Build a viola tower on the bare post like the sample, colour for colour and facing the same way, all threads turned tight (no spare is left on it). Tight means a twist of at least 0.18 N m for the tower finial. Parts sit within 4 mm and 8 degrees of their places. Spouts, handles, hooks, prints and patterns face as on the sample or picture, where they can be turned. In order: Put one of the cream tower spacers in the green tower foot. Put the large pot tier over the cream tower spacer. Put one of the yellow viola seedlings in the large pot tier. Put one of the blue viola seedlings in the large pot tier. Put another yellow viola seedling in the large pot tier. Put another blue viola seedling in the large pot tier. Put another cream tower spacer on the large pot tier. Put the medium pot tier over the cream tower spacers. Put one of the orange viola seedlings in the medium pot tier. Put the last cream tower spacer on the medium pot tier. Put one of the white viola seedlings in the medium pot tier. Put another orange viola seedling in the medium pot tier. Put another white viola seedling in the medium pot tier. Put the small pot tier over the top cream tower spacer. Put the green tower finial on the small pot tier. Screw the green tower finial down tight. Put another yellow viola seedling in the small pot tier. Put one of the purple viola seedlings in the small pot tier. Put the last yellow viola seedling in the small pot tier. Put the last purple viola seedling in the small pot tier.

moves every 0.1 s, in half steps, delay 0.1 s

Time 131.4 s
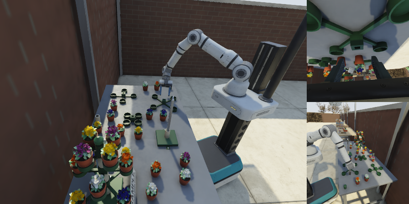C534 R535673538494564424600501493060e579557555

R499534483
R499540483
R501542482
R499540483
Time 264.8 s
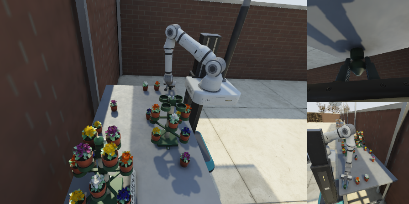C534 R556687607524571567406500534030e540553569

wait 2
R501480499
R500460497
R495442493
R491438483
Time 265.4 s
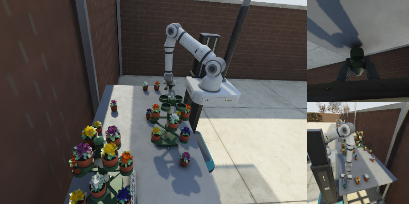C534 R556683607524571566406500534030e542547566

R480436463
R472438439
R464440421
R462444411
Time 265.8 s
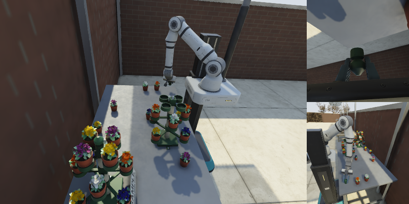C534 R552670598524571567406500534030e542535553

R462448405
R462450403
R466452401500498500500
R469452401500494500500
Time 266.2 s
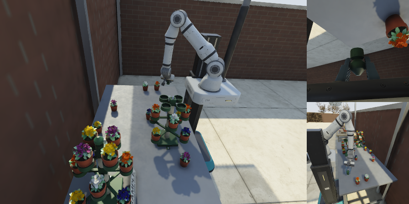C534 R545661581524571567406500534030e542527538

R470452399500490500500
R471452398500486500500
R474454398500484500500
R480454398499482499500
